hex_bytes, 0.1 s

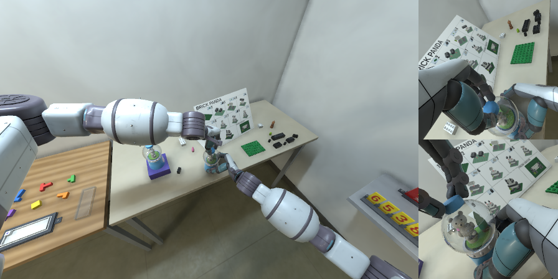R 17 655 463, -82 50 27, 31 0 95, 72, tips 22 9 153, 30 100 155, 7 103 154. L 12 524 460, -1 100 0, -43 0 -90, 23, tips 21 -35 153, 34 -78 155, 9 -77 154. Head 3 45. Camera 690, 0 71 71, 100 0 0

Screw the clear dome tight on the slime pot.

8008008008008008008598008008008008008008008008008058038057F67FC9C3F00800800800800800800800800800800800
